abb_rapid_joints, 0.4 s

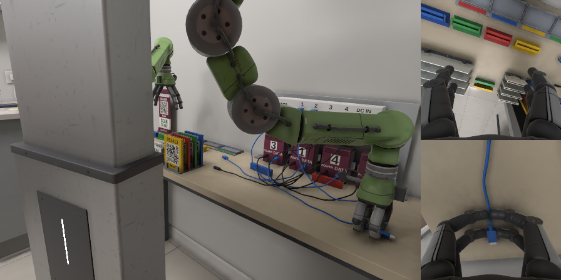R joints 59 -14 32 70 146 105 106, 260 -502 -1, 0 -2 -100, 95 -32 1, 0, tips 18 -9 131, 18 7 132, -18 17 131, -18 -15 131. L joints 17 43 -21 98 74 -164 148, 559 342 208, 2 1 -100, 1 -100 -1, 126, tips 18 74 147, 18 -74 147, -18 -74 147, -18 74 147. Torso joints 802. Base. Camera -404 -408 367, 85 45 -26, 47 -88 2
T_ROB_R: MoveAbsJ [59.3,-14.1,31.9,70.2,146.3,105.4,106.3], vmax, fine, tool0;
T_ROB_R: g_MoveTo 0.0;
T_ROB_R: Set_thumb [18.5,-9.2,131.3];
T_ROB_R: Set_index [18.4,6.6,131.6];
T_ROB_R: Set_middle [-18.4,16.5,130.5];
T_ROB_R: Set_ring [-18.4,-15.2,131.1];
T_ROB_L: MoveAbsJ [16.7,42.7,-21.2,98.1,73.9,-163.8,148.0], vmax, fine, tool0;
T_ROB_L: g_MoveTo 126.1;
T_ROB_L: Set_thumb [18.4,74.0,146.6];
T_ROB_L: Set_index [18.4,-74.1,146.5];
T_ROB_L: Set_middle [-18.4,-74.1,146.5];
T_ROB_L: Set_ring [-18.4,74.1,146.5];
Set_torso [802.3];
Set_base [0.0,0.0,0.0];

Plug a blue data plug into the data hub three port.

T_ROB_R: MoveAbsJ [59.2,-14.1,31.8,70.2,146.4,105.2,106.4], vmax, fine, tool0;
T_ROB_R: Set_thumb [18.5,9.0,116.2];
T_ROB_R: Set_index [18.4,-20.9,107.5];
T_ROB_R: Set_middle [-18.4,-11.6,110.7];
T_ROB_R: Set_ring [-18.4,13.4,110.1];
T_ROB_L: MoveAbsJ [16.7,42.7,-21.3,98.1,74.0,-163.8,148.1], vmax, fine, tool0;
Set_base [0.1,0.0,0.0];
